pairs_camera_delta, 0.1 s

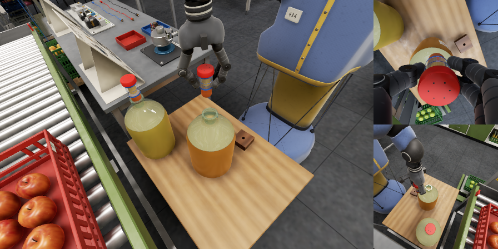R 55 -132 532, 15 62 77, 98 -19 -4, 31, tips 0 -27 176, 15 27 177, -15 27 178. Camera 708, -12 -61 -78

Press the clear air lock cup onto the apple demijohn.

position x=+3 y=+24 z=-39 grip=-15 thumb thumb_x=+0 thumb_y=+26 thumb_z=-10 index index_x=+0 index_y=-20 index_z=-6 middle middle_x=+0 middle_y=-22 middle_z=-7
